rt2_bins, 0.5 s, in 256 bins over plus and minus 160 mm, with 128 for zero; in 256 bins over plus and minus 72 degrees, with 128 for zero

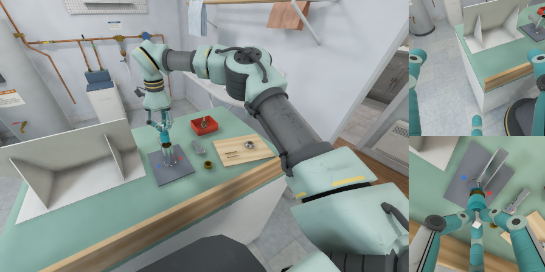R 613 -97 206, 1 0 -100, 9 -100 0, 8, tips 0 -11 146, 11 6 146, -11 6 146. L 212 502 330, 82 -26 -51, -4 -92 40, 142, tips 0 82 147, 71 -41 147, -71 -41 147. Base. Head -25 39. Camera 103 -34 556, 71 -33 -63, -42 -91 0

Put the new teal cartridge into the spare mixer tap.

0 128 128 110 128 129 128 255 128 128 128 128 128 128 128 128 128 128 128 128 128 128 128 0 128 128 128 128 128 128 128 128 128 128 128 128 128 128
